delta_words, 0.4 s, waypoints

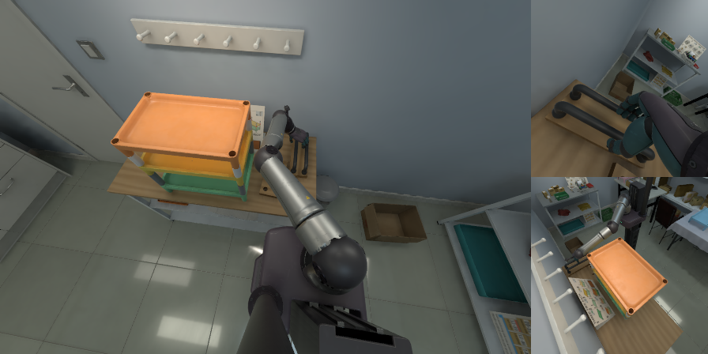R 189 820 688, 2 99 12, 99 0 -14, 50, tips 15 14 124, 20 79 125, 4 79 126, -12 80 121, -27 82 109. Base. Camera 957, 0 88 48, 100 0 0

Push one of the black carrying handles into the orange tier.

R down 26 away 3 close 11t500505500i501495500m500493500r500495500l500496500 B500500500
